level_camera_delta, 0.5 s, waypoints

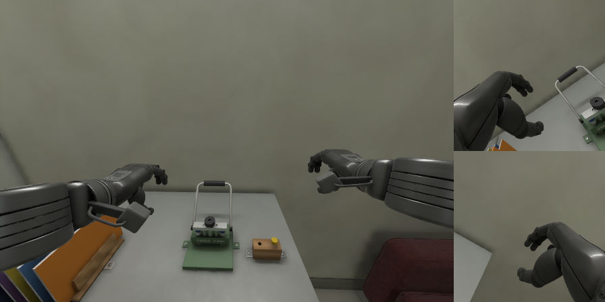R 242 214 350, 4 83 56, 4 -56 83, 42, tips 15 18 124, 24 76 125, 6 75 125, -10 40 66, -21 39 60. L -178 234 311, 5 85 53, -10 53 -84, 60, tips 15 -9 124, 24 -84 125, 6 -84 125, -10 -40 66, -22 -39 59. Base. Camera 487, 0 36 93, 100 0 0

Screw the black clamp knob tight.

done
